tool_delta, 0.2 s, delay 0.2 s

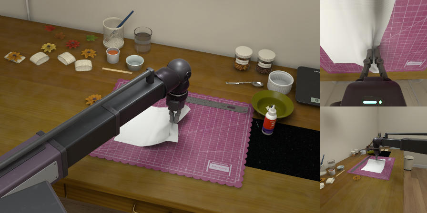R 109 1156 1265, 0 100 0, 97 0 -23, 2. Camera 1967, 4 66 75, 100 -5 0

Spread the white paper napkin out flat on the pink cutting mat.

R498574500500500500503
